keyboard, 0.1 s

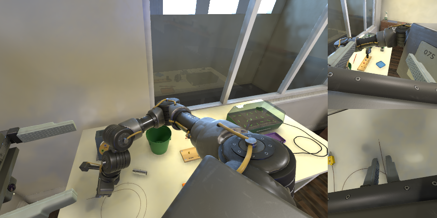R -259 589 231, -48 87 -13, -25 1 97, 16. L -146 176 118, 90 7 44, 43 12 -90, 110. Base. Camera 623, 0 60 80, 100 0 0

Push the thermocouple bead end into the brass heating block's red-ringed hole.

R> f3
